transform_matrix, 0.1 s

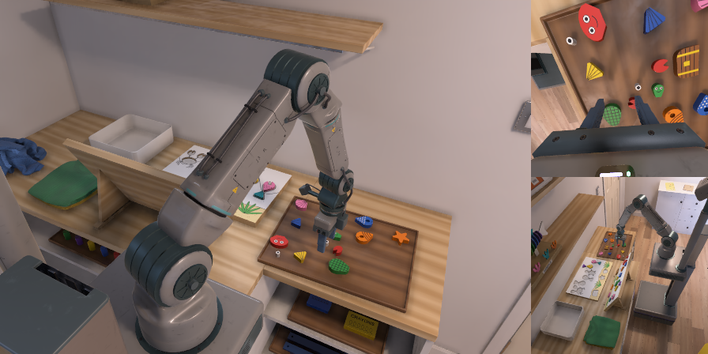R 516 -156 67, 0 -1 -100, 99 -12 0, 54. Base. Camera -261 -325 861, 73 34 -59, 44 -90 2
matrix: 0.118 0.993 0.001 0.516 0.993 -0.118 -0.007 -0.156 -0.007 0.002 -1.000 0.067; gripper: 0.054
base: 0.000 0.000 0.000

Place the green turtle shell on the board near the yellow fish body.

matrix: 0.039 0.999 0.002 0.495 0.999 -0.039 -0.007 -0.192 -0.007 0.003 -1.000 0.059
